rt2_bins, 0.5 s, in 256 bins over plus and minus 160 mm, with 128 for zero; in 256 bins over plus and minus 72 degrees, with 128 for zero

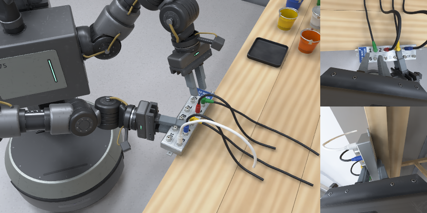R 494 395 811, 51 86 0, 0 0 -100, 22. L 422 460 872, 33 19 -93, 51 -86 1, 24. Camera 966 196 1497, -62 18 -76, 28 96 0

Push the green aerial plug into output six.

0 128 129 121 126 130 128 254 143 132 113 128 128 132 199
